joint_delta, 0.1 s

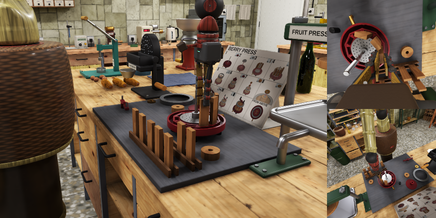R joints 39 34 31 82 0 33 -20, 506 -380 975, 0 0 -100, -31 -95 0, 11. Torso joints 403. Base. Camera -98 -1048 1234, 53 79 -31, 83 -56 0

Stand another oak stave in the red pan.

R500501500499500500500514 B500500500
